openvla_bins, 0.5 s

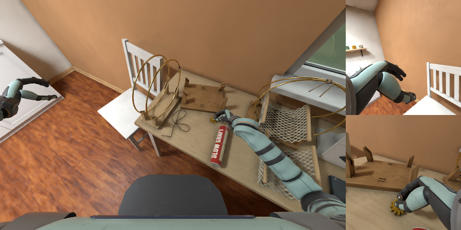R 233 11 662, -50 20 84, 49 -73 47, 7, tips 13 28 105, 18 45 105, 3 50 106. L -441 -89 432, 35 -14 93, 56 82 -9, 44, tips 12 -11 105, 18 -68 105, 3 -67 106. Base. Head 0 50. Camera 1357, 0 -54 -84

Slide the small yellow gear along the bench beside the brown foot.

126 126 126 130 127 126 0 128 127 129 128 128 128 128 128 128 128 128 128 128 128 128 140 128 128 128 128 128 128 128 128 128 128 128 128 128 128
